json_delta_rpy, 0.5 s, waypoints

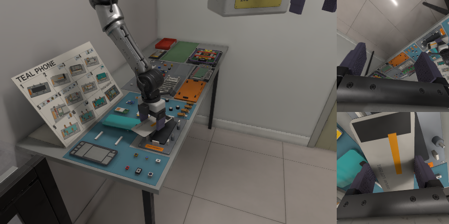R 273 -484 865, 1 -1 -100, 81 59 0, 75. L 444 -66 1290, 0 0 -100, 0 -100 0, 94. Base. Camera 1007 -599 1413, -80 20 -56, 24 97 0

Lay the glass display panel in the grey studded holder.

{"right": {"position": {"x": 2.8, "y": 46.7, "z": -21.3}, "rotation": {"roll": 0.1, "pitch": 0.3, "yaw": 19.6}, "grip": 0.76}, "left": {"position": {"x": 0.1, "y": -0.1, "z": 0.3}}}
